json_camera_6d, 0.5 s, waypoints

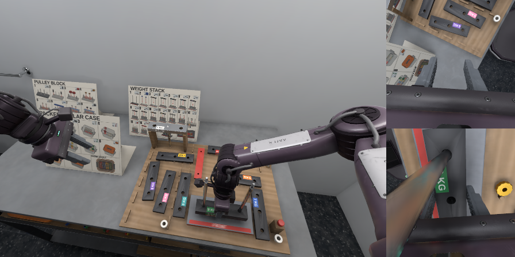R 101 312 655, -1 77 64, 14 -63 76, 50. L -323 74 502, 30 50 81, 22 79 -57, 45. Base. Camera 762, 0 -71 -70
{"right": {"position": [0.101, 0.312, 0.655], "rotation": [-0.990, -0.100, 0.100, 0.141, -0.631, 0.763], "gripper": 0.050}, "left": {"position": [-0.323, 0.074, 0.502], "rotation": [0.927, -0.350, -0.132, 0.219, 0.794, -0.566], "gripper": 0.045}, "base": [0.000, 0.000, 0.000]}

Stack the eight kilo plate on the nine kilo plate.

{"right": {"position": [0.101, 0.303, 0.646], "rotation": [-0.990, -0.100, 0.103, 0.143, -0.628, 0.765], "gripper": 0.065}, "left": {"position": [-0.323, 0.074, 0.502], "rotation": [0.927, -0.350, -0.132, 0.219, 0.794, -0.567], "gripper": 0.045}, "base": [0.000, 0.000, 0.000]}
